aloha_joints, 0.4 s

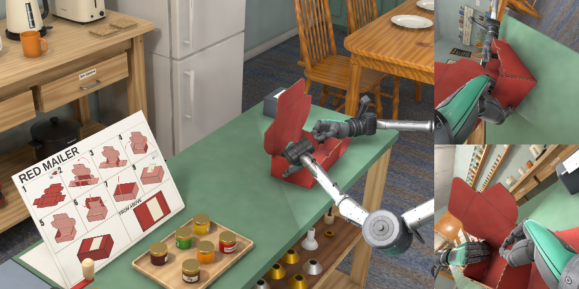R joints 37 34 -35 71 138 -38 -11, 610 -103 885, -1 100 -7, 100 2 2, 0, tips 18 39 123, 17 51 124, 6 44 70, -10 40 62, -22 39 56. L joints 48 28 -37 83 71 -59 -77, 620 85 850, 52 -9 -85, 3 100 -9, 11, tips 15 -36 122, 20 -62 124, 4 -62 124, -12 -61 121, -27 -63 109. Torso joints 233. Base. Camera 7 1441 1805, 47 -73 -50, -84 -55 1
[0.844, 0.484, -0.637, 1.440, 1.246, -1.035, -1.352, 0.12, 0.015, -0.036, 0.122, 0.020, -0.062, 0.124, 0.004, -0.062, 0.124, -0.012, -0.061, 0.121, -0.027, -0.063, 0.109, 0.645, 0.590, -0.609, 1.244, 2.401, -0.662, -0.197, 0.00, 0.018, 0.039, 0.123, 0.017, 0.051, 0.124, 0.006, 0.044, 0.070, -0.010, 0.040, 0.062, -0.022, 0.039, 0.056, 0.233, 0.000, 0.000, 0.000]

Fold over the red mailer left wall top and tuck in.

[0.827, 0.480, -0.634, 1.431, 1.250, -1.008, -1.380, 0.00, 0.019, -0.060, 0.112, 0.020, -0.050, 0.120, 0.004, -0.055, 0.121, -0.012, -0.057, 0.119, -0.027, -0.063, 0.109, 0.641, 0.576, -0.606, 1.222, 2.405, -0.671, -0.208, 0.00, 0.015, 0.038, 0.124, 0.016, 0.054, 0.125, 0.006, 0.044, 0.070, -0.010, 0.041, 0.062, -0.021, 0.039, 0.057, 0.233, 0.000, 0.000, 0.000]
